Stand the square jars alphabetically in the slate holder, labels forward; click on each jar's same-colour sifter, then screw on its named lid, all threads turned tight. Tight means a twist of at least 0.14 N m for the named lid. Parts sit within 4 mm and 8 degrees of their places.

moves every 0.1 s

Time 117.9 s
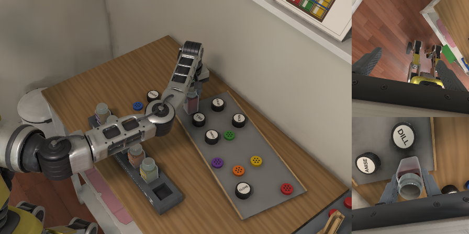C548 R514775516501600500410500457043e488727449 L335707518500600500595500469110e279667475

R500501500500500500490
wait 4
R500488498
R501475494500498500500
R503463481501494500500
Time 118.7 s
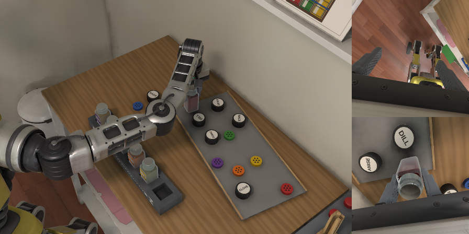C548 R514771515501600499410501456043e489725448 L335707518500600500595500469110e279667475

R505460466500489501500
R505468450500481501500
R503479439500473500500
R500490432500466500500
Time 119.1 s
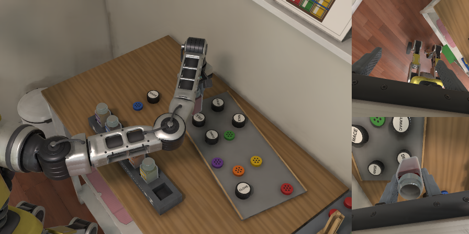C548 R516758495501600500425501434043e497722428 L335707518500600500595500469110e279667475

R496497430499461501500
R491501430499458501500
R487502431499456501500
R482502433499455500500
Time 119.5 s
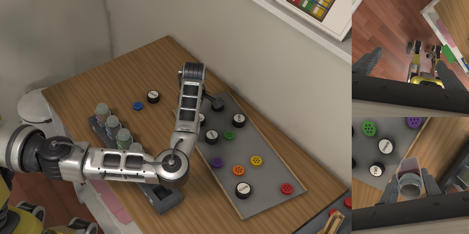C548 R513758466501600501475501403043e498722398 L335707518500600500595500469110e279667475

R477503435499456500500e481498435
R472503436499459501500e475502437
R469503438499463501500
R467505445499469501500
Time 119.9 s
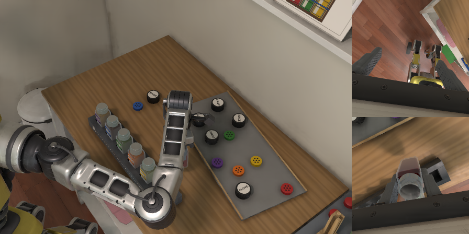C548 R502759439501600501534500406043e487722370 L335707518500600500595500469110e279668475

R468506453499476501500e462495452
R475507465499484501500
R482508476499490500500
R490506488500495500500
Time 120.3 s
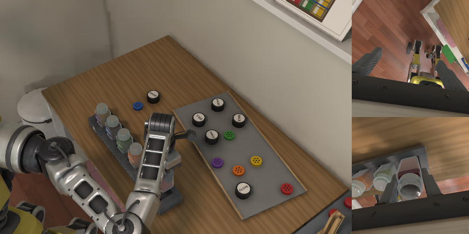C548 R491762423501600500557499418043e473721355 L335707518500600500595500469110e279668475

hold
hold
hold
R500505500
